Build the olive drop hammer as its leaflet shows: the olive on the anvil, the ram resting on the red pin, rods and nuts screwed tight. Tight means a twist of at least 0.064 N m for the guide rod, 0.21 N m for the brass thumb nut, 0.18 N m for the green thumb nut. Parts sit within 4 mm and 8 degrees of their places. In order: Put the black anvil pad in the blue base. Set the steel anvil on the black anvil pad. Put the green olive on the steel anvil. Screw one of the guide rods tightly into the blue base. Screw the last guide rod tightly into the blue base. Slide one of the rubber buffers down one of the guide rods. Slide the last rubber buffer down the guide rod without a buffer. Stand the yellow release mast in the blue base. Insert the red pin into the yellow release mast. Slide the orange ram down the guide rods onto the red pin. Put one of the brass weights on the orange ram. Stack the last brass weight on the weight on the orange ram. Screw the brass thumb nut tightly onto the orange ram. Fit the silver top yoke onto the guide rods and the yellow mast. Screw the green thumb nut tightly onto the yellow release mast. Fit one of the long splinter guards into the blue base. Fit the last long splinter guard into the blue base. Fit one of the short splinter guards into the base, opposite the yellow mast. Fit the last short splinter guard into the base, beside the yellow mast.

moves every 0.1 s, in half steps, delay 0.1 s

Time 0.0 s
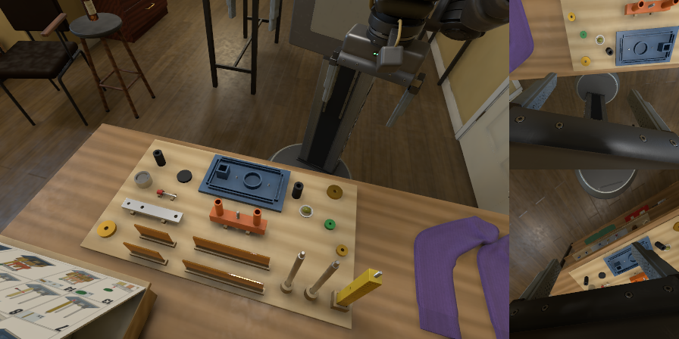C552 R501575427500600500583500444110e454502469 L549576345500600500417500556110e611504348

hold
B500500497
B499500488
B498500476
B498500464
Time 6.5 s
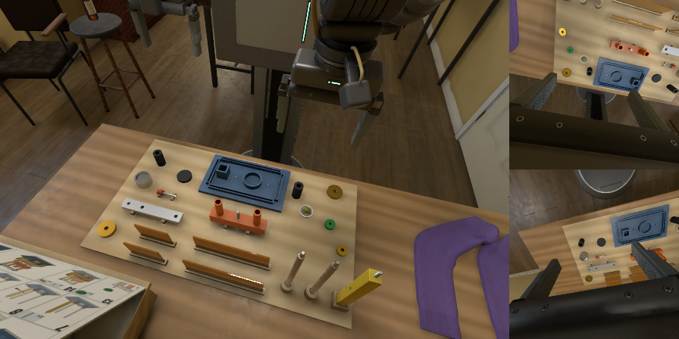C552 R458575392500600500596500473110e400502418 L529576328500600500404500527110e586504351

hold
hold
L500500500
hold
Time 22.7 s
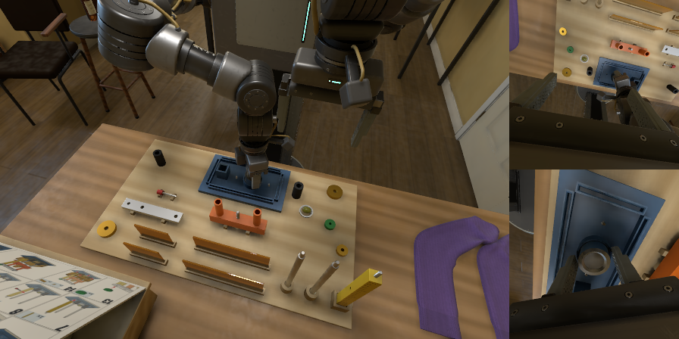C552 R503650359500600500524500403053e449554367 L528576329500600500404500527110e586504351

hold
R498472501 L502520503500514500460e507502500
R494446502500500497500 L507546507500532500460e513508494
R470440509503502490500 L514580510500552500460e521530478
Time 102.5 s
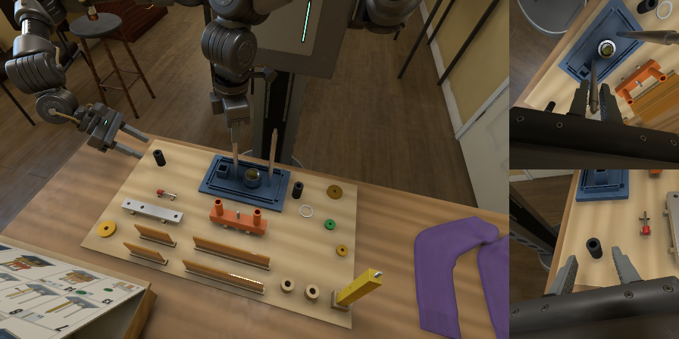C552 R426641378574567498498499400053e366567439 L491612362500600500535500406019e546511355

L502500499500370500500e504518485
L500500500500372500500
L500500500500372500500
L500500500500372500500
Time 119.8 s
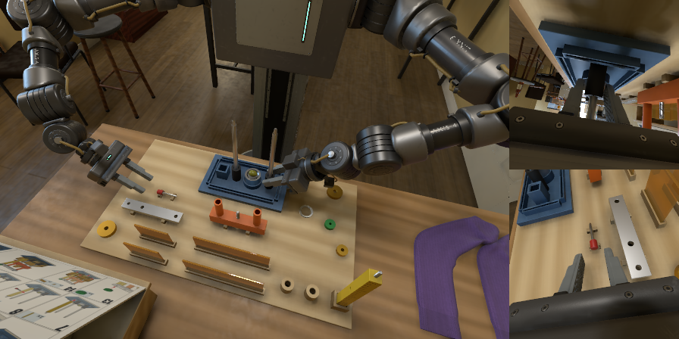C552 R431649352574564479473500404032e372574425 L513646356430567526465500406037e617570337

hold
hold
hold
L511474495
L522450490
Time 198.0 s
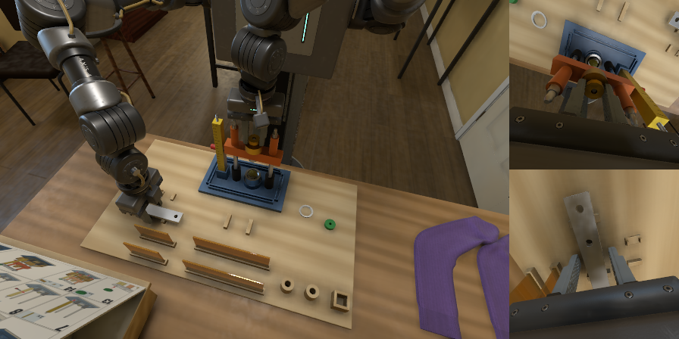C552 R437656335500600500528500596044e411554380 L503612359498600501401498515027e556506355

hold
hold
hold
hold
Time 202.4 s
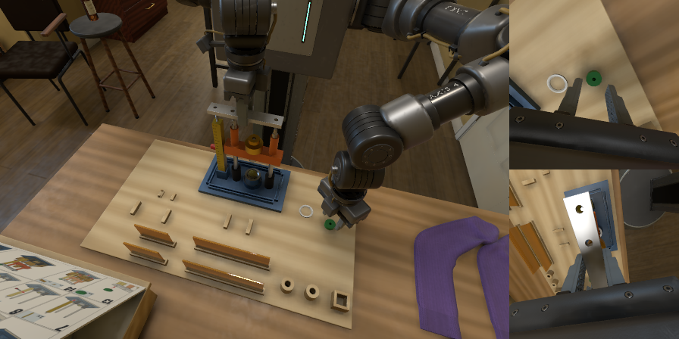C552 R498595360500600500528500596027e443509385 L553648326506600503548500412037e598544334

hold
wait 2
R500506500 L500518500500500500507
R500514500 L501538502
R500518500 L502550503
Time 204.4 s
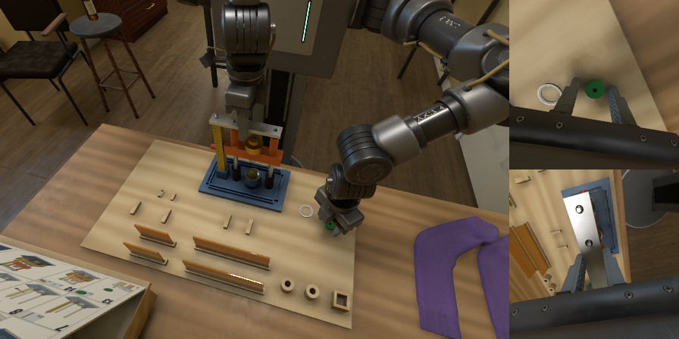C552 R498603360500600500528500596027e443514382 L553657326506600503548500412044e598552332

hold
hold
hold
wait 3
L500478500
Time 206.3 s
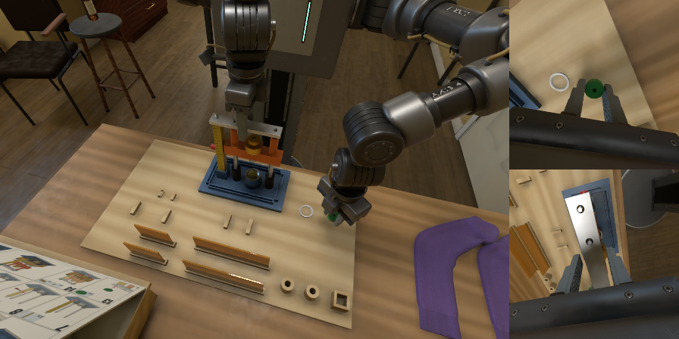C552 R498598360500600500527500596038e443511383 L551644327505600504559500419027e600543334

R480454475500448514500 L458406534500412500500e491448511
R467488457499420523500e554466518 L453396538502402499500e490440514
R459516441498400528500e557478511 L450394537502398499500e490440517
R455534432492388530500e546488507 L450394537502396499500e484424526
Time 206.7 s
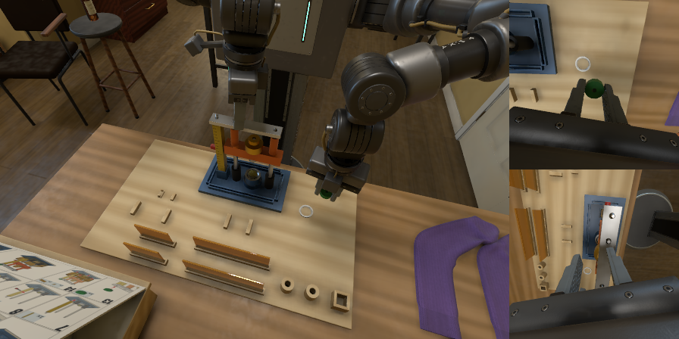C552 R492594352487599497478500598038e452504387 L543624334502600506596500471027e598532337

R455536429483386529500e522492504 L449394538500396500500e482420530
R455534429477384526500e492496503 L440396540500394500500e478430528
R459534431473386521500e464502501 L431406541502396499500e469448522
R464534428471384515500e428512499 L418420540503394500500e448456517
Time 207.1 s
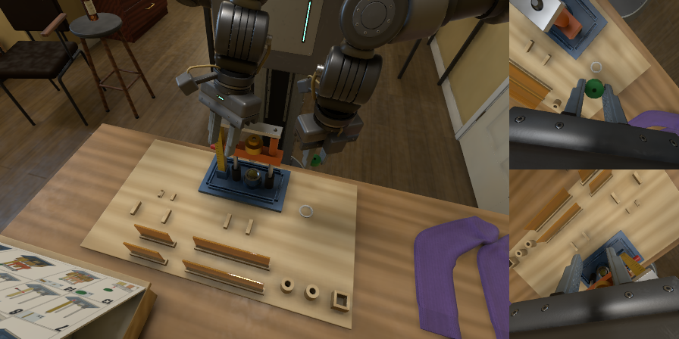C552 R484601338481594471416500554038e452504387 L532604342497600506591500541027e593519342

R468536427469384507500e394526496 L405434539503396500500e432452521
R472532432467390501500 L397450538500404500500e417454524
R473532441468396496500 L393462539500412500500e407466524
R478528447471402491500 L394472537500418500500e406482519
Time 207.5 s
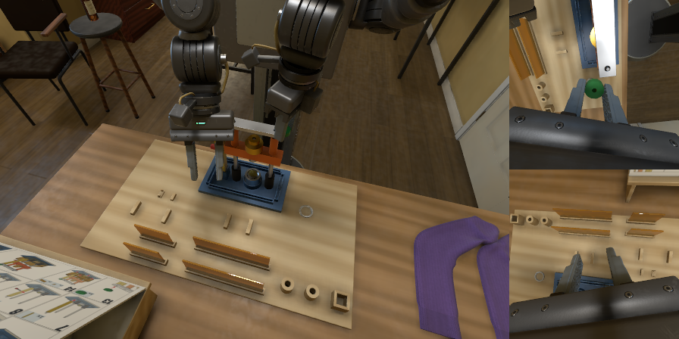C552 R478607325510585448402500481038e429511388 L512593350494600503547500588027e578510347

R480528451474402487500 L396476536501418502500e403490519
R483526451476400483500e367618515 L399480537501416502500e401492526
R481528452477396477500e393642507 L399486544500410500500e399484541
R479526459482402474500e439632494 L408492547500414500500e406488544
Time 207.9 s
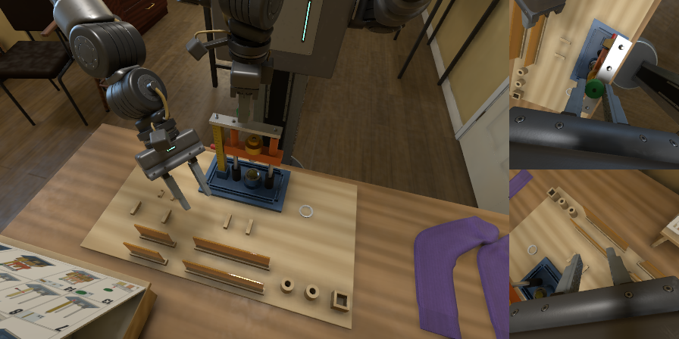C552 R475613315552574457436500423038e404533390 L492589358494600500490500599027e558508353

R479520471487422478500 L431498541498430501500e428496533
R487512482491446484500 L457500530500450503500
R499506491496472491500 L486500515501474502500
hold
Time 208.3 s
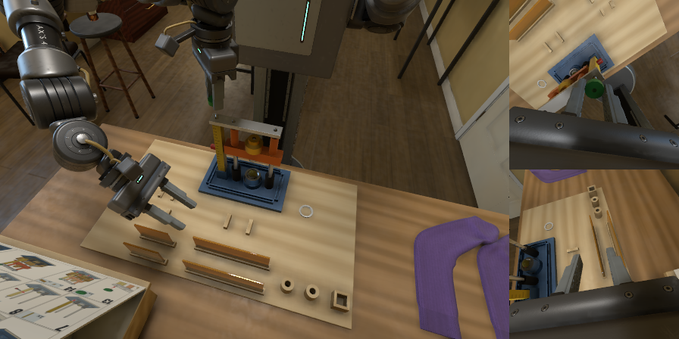C552 R471616311573565479472500404038e403546386 L482589365494600497455500589027e547507358

L501500502500500500500
hold
hold
hold
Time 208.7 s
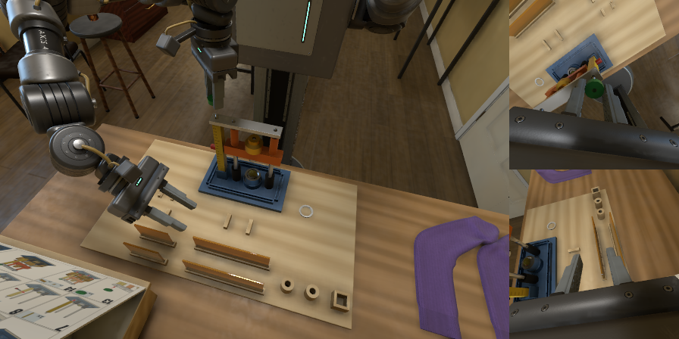C552 R471616311574564479473500404038e403547386 L481589365494600497455500589027e547507358

R502500499
L503500498
hold
hold
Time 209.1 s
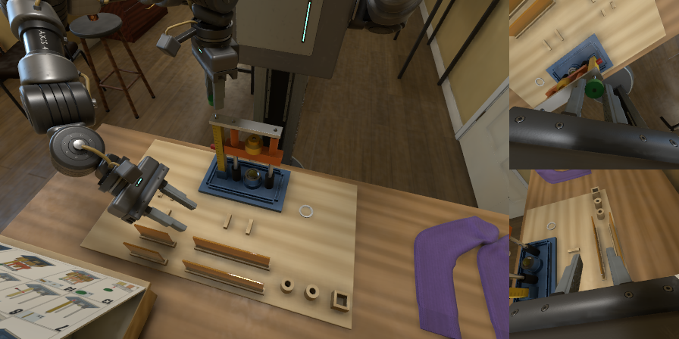C552 R471616311574564479473500404038e403547386 L482589365494600497455500589027e547507358

L501500502
hold
L501502502
L501520502
L501544502
L500550500
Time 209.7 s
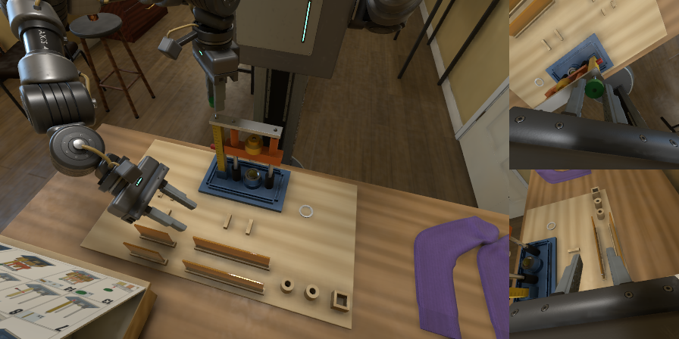C552 R471616311574564479473500404038e403547386 L482593365494600497455500589027e546510356

L500540500
L501522502
L501508502
hold
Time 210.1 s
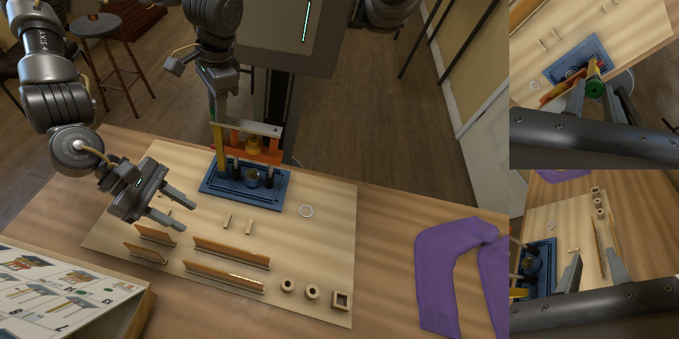C552 R471616311574564479473500404038e403547386 L482598365494600497455500589027e545513354

hold
hold
L502502499500548500500
L502502499500598500500e512486504
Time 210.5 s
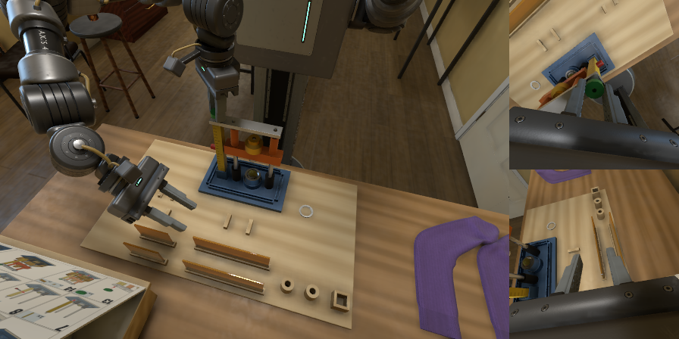C552 R471616311574564479473500404038e403547386 L482598365494600497456500590027e545513354

L502502499500626500500
L502502499500630500500
L500502500500632500500e499482513
L499502498500632500500
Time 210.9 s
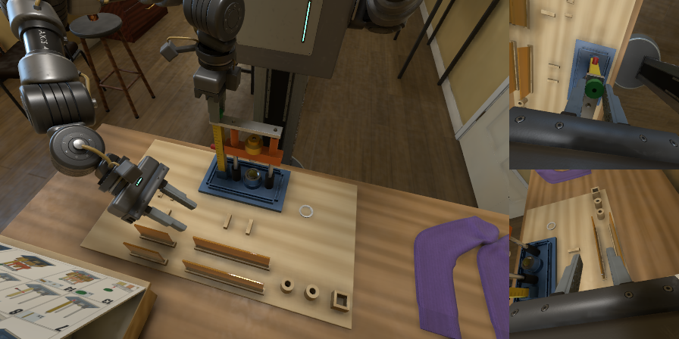C552 R471616311574564479473500404038e403547386 L482598365494600503547500588027e547510356

L500502500500632500500
L500502500500630500500e483476529
L500500500500630500500
L500500500500632500500
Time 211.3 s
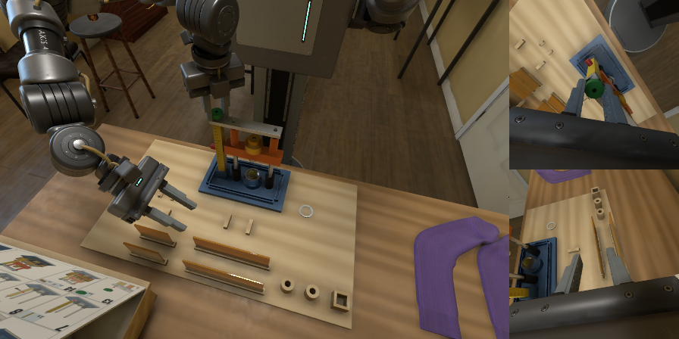C552 R471616311574564479473500404038e403547386 L482598365498600507598500518027e544505361

L500500500500630500500
L500500500498630501500e472474547
L500500500498630501500
L500500500498630501500
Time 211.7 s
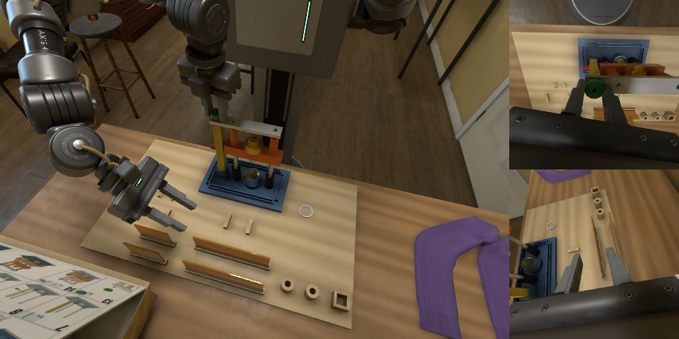C552 R471616311574564479473500404038e403547386 L482598365503600506582501443027e541502367

L500500500500630500500e478484535
L500500500500630500500e485492520
L500500500498628501500e493500507
L500500500498630501500e500502500
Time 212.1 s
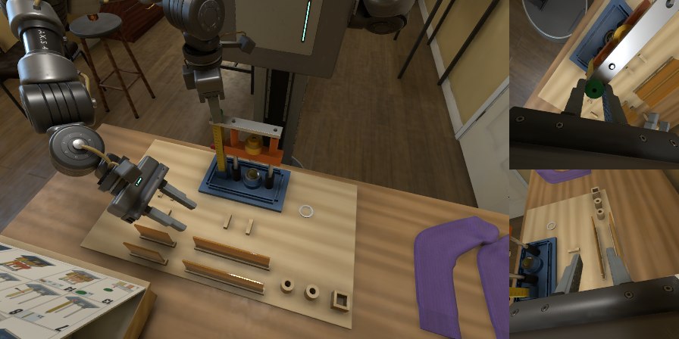C552 R471616311574564479473500404038e403547386 L482598365507600501508500400027e537498374

L500500500500630500500e501496504
L500500500500630500500e503492505
L501500502500630500500e506490508
L501500502500630500500
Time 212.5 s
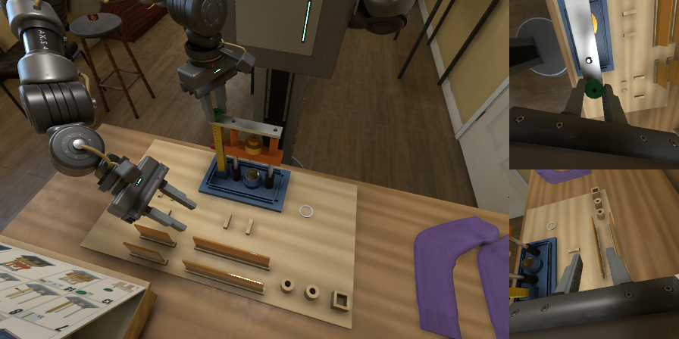C552 R471616311574564479473500404038e403547386 L482598365504600495421500439027e537497375

L500500500500630500500e513490501
L501500502500622500500
L501500502500582500500
L501500502500536500500
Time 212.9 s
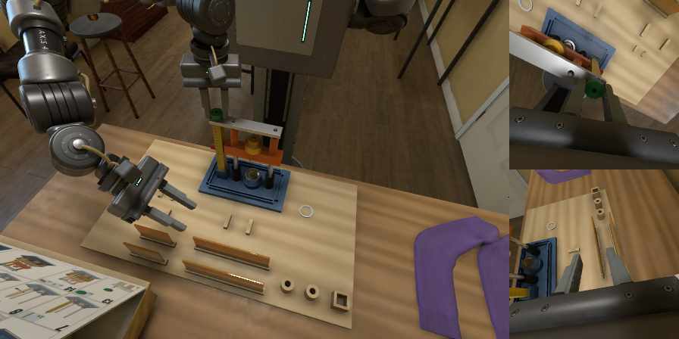C552 R471616311574564479473500404038e403547386 L482598365499600493401500512027e539495376

L500500500
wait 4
L498500501
hold
hold
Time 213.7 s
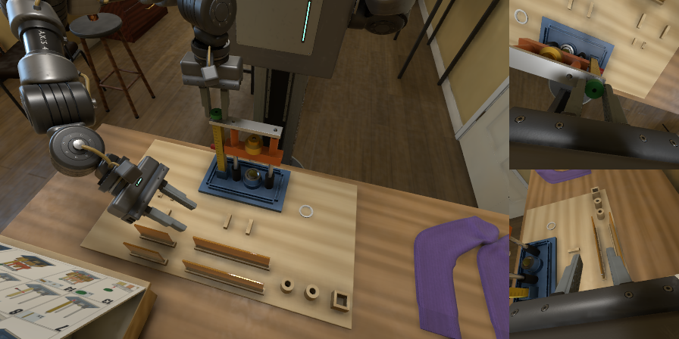C552 R471616311574564479473500404038e403547386 L482598365499600493401500515027e539495377

L500500500500500500510
L500500500500500500508
hold
hold
hold
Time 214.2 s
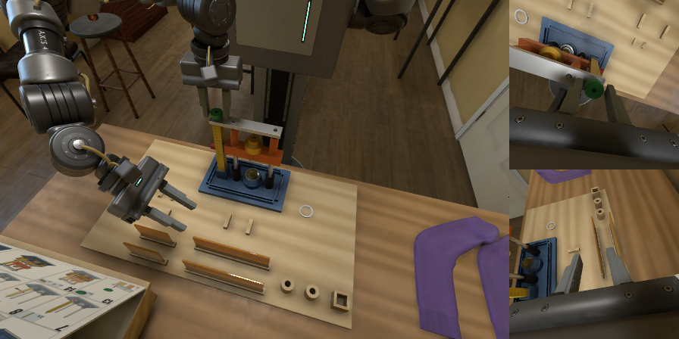C552 R471616311574564479473500404038e403547386 L482598365499600493401500515035e539495377

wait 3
L501500502503456500500
L501500502508410501500
L500500500510382503500
L500500497510380503500
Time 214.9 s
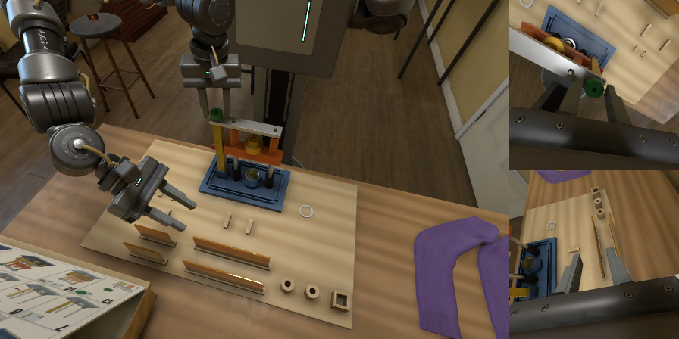C552 R471616311574564479473500404038e403547386 L482598365500600496403499477035e540498372

L500500497507380503500
L502500499504380502500
L500500500500380500500
L500500503500380500500
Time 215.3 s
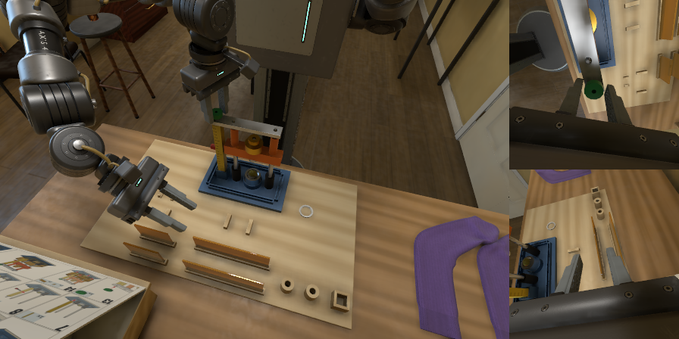C552 R471616311574564479473500404038e403547386 L482598365500600500442500418035e542502366

L498500501500380500500e502518482
L500500500500380500500
L502500499500380500500
L501500502500380500500
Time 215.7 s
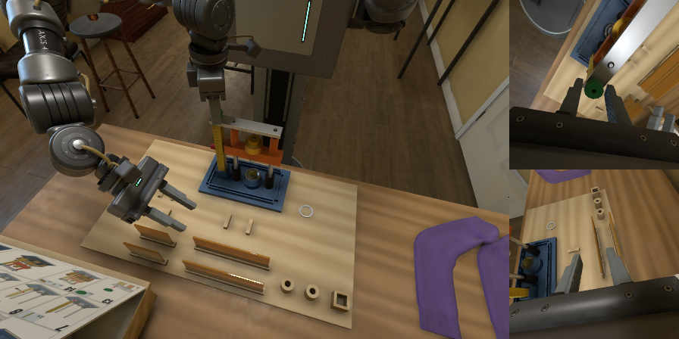C552 R471616311574564479473500404038e403547386 L482598365500600500521500402035e542506362

L501500502500382500500
L500500500500380500500
L500500500500378500500e498520487
L500500500500380500500
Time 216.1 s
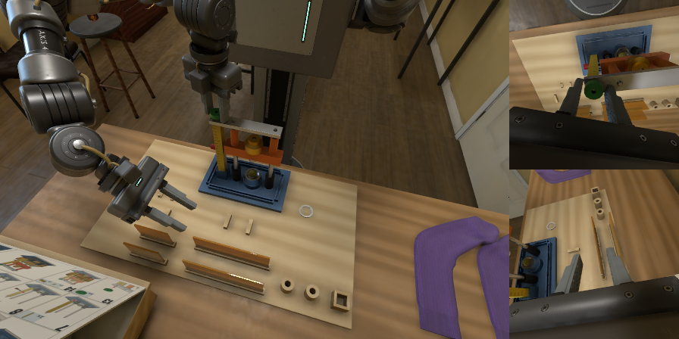C552 R471616311574564479473500404038e403547386 L482598365499600500586501449035e542511357

L501500502502380499500e497504500
L500500500502380499500
L500500500500380500500e498496504
L501500502500380500500e498498501
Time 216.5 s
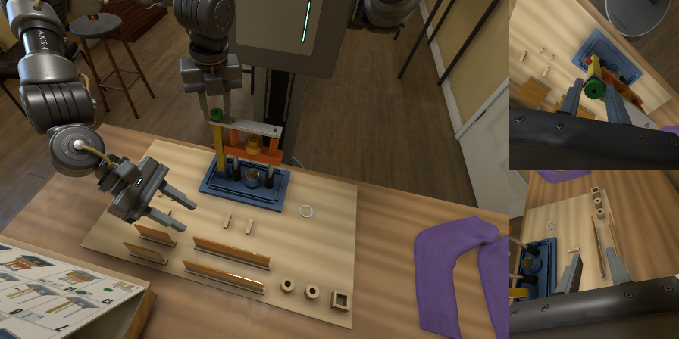C552 R471616311574564479473500404038e403547386 L482598365500600500596500529035e542513356

L501500502500380500500e499492506
L500500500500382500500e498500501
L500500500500380500500e500502500
L500500500500382500500e498500501
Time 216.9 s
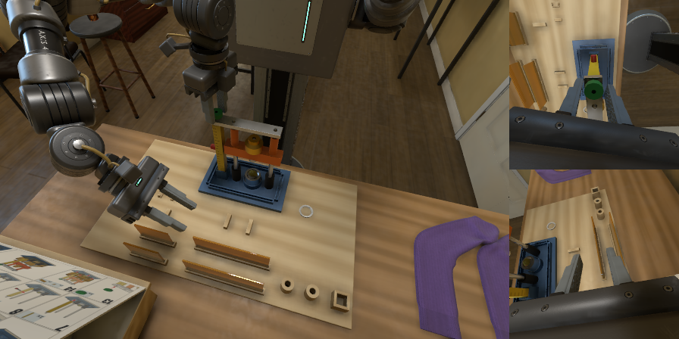C552 R471616311574564479473500404038e403547386 L482598365500600500535501594035e542513357

L502500499502382499500
L500498500500390500500e500510493
L501500502501428502500
L500500500500472500500
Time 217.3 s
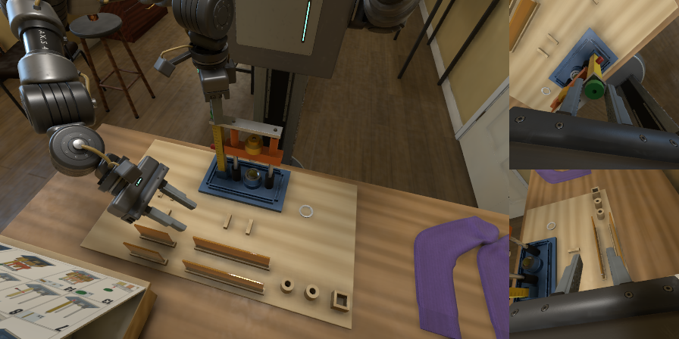C552 R471616311574564479473500404038e403547386 L482598365500600500460500591035e542514356

hold
L500500500500500500500
hold
hold
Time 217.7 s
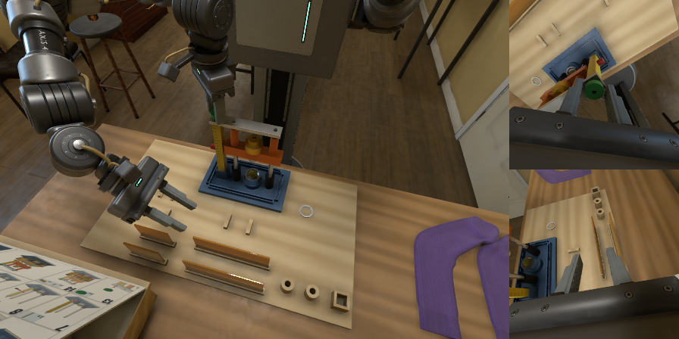C552 R471616311574564479473500404038e403547386 L482598365500600500454500589035e542515355

L500498500500500500487
hold
hold
hold
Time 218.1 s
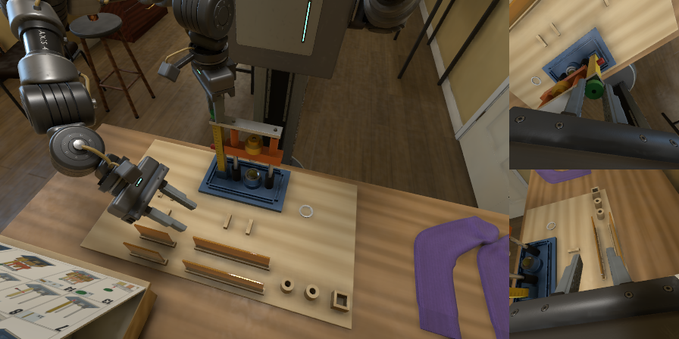C552 R471616311574564479473500404038e403547386 L482598365500600500454500589027e542514355

hold
hold
L501500502500550500500
L501500502500600500500e502480513
L501500502500626500500
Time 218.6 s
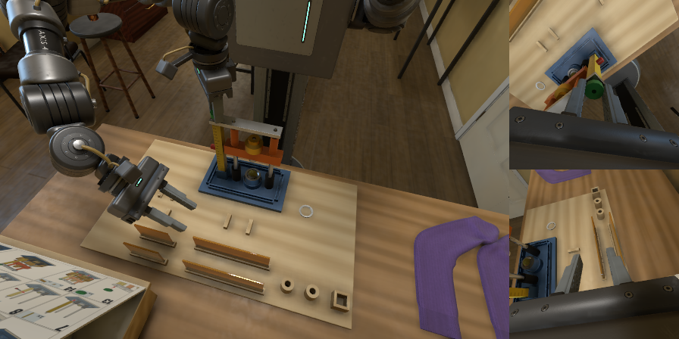C552 R471616311574564479473500404038e403547386 L482598365500600500485500599027e542513357

L501500502500628500500
L500500500500630500500e501474519
L500500500500632500500
L500500500500630500500
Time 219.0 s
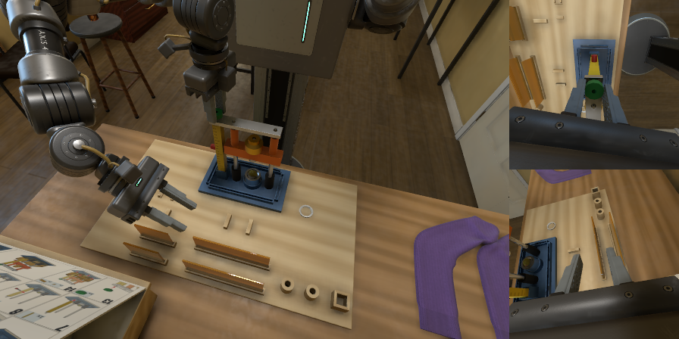C552 R471616311574564479473500404038e403547386 L482598365500600500558500582027e542509359

L500500500500630500500e499474523
L500500500500630500500
L501500502500630500500
L501500502500630500500e497476527
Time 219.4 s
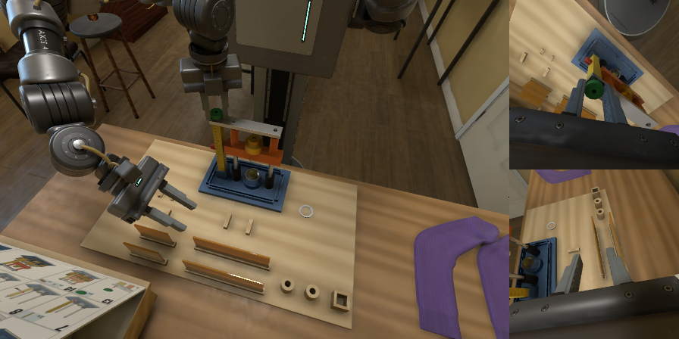C552 R471616311574564479473500404038e403547386 L482598365500600500600500495027e542503365

L500500500500630500500
L500500500500628500500
L500500500500628500500
L500500500500630500500e495478531
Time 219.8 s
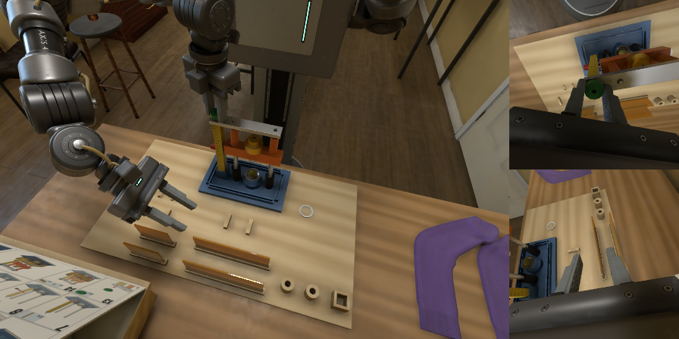C552 R471616311574564479473500404038e403547386 L482598365500600500560500420027e541499370

L500500500500632500500
L500500500498628501500e498490514
L500500500498628501500e502498499
L502500499500630500500
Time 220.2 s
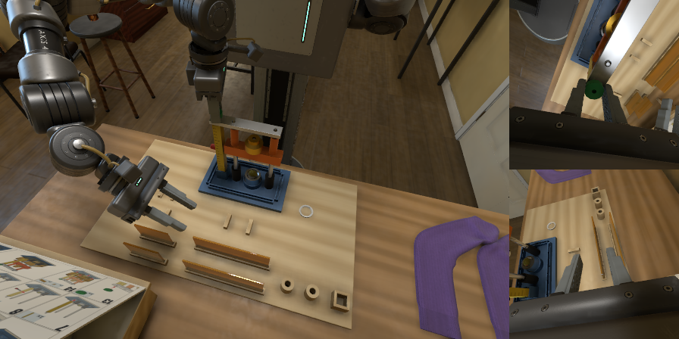C552 R471616311574564479473500404038e403547386 L482598365500600500475500403027e540497373

L500500500500630500500e500500500
L500500500500630500500
L500500500500630500500e502502496
L500500500500628500500e502502496
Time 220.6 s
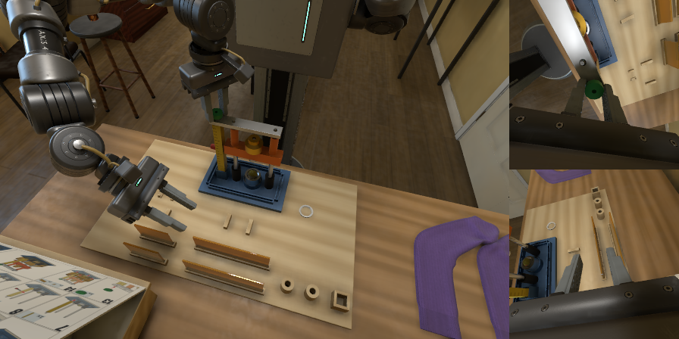C552 R471616311574564479473500404038e403547386 L482598365500600500409500458027e540496374

L500500500500622500500e504502495
L500500500500580500500
L500500500500536500500
hold
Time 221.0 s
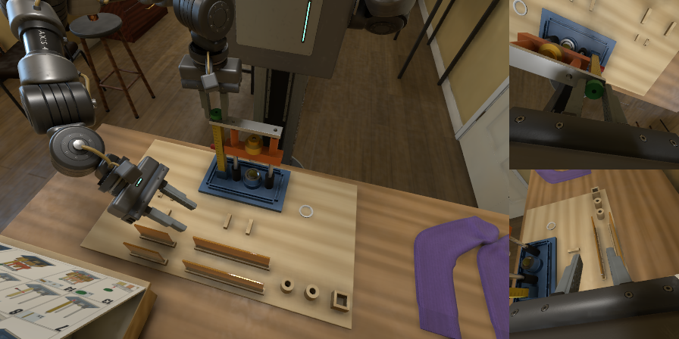C552 R471616311574564479473500404038e403547386 L482598365500600500401500515027e540496374

hold
L501500502500500500510
L501500502500500500509
hold
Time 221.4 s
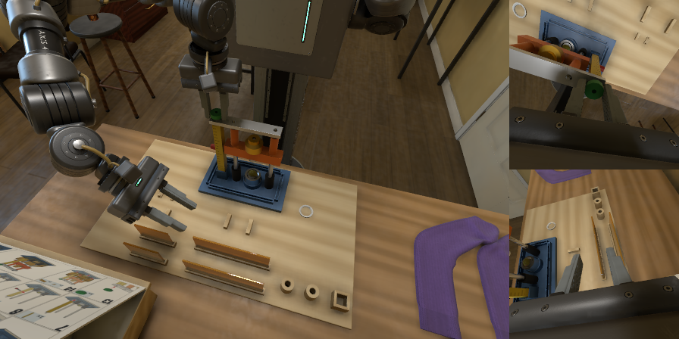C552 R471616311574564479473500404038e403547386 L482598365500600500401500516037e540496374

hold
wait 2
L500500500500450500500
L500500500500402500500
L500500500500374500500
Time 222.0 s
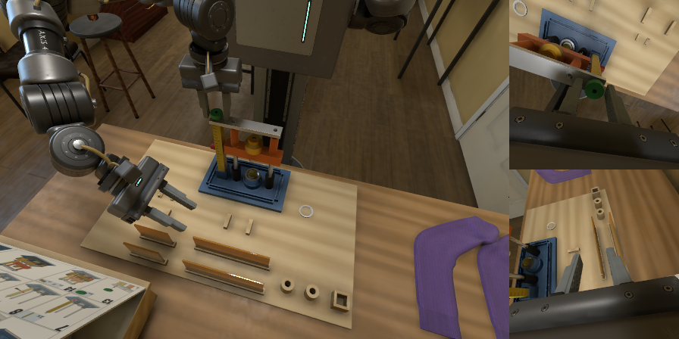C552 R471616311574564479473500404038e403547386 L482598365500600500400500505036e540497373

L502500499500372500500
L502500499500370500500
L500500500500372500500
L500500500500370500500e504520478
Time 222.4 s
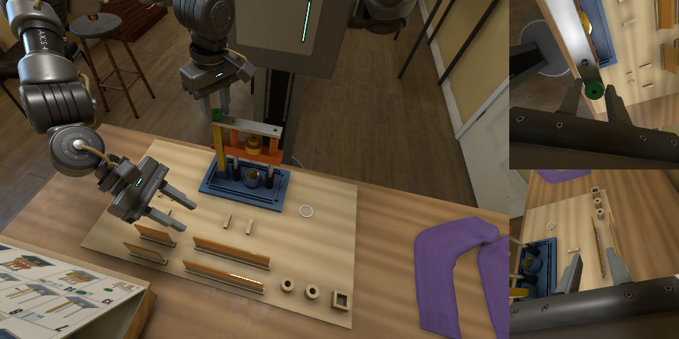C552 R471616311574564479473500404038e403547386 L482598365500600500440500420036e542502365

L500500500500370500500
L500500500500370500500
L501500502500370500500
L501500502500368500500
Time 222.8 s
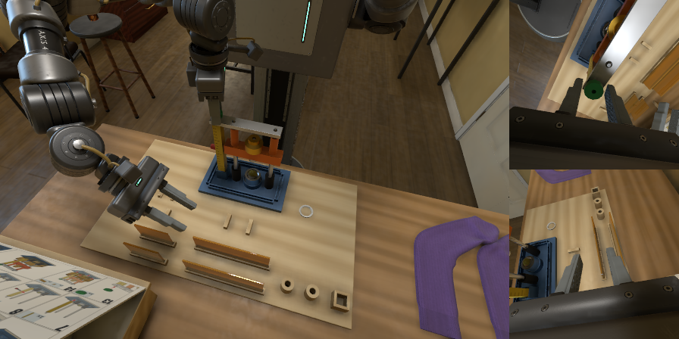C552 R471616311574564479473500404038e403547386 L482598365500600500525500403036e542507361

L500500500500370500500e499522484
L500500500500370500500
L500500500500372500500
L498500501500372500500e497520485
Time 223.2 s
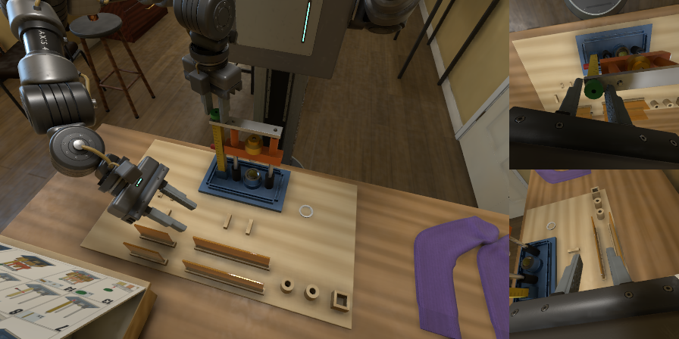C552 R471616311574564479473500404038e403547386 L482598365499600500591501459036e542512357

L500500500502370499500e498504497
L501500502502370499500
L501500502500370500500e500498503
L501500502500370500500
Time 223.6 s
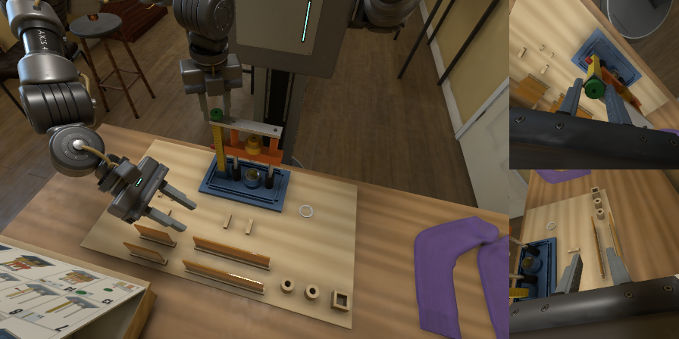C552 R471616311574564479473500404038e403547386 L482598365500600500589500545036e542513356

L500498500500372500500e499494506
L500500500500372500500e500500500
L500500500500370500500e499492506
L501500502502370499500e502500499
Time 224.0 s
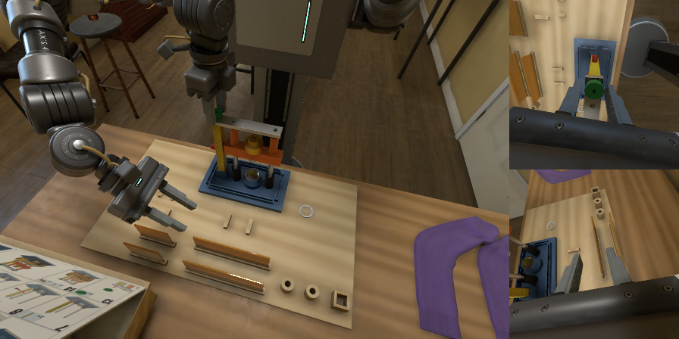C552 R471616311574564479473500404038e403547386 L482598365500600500522500598036e542513356

L502500499500378500500
L500500500500420500500
L500500500501466502500
hold
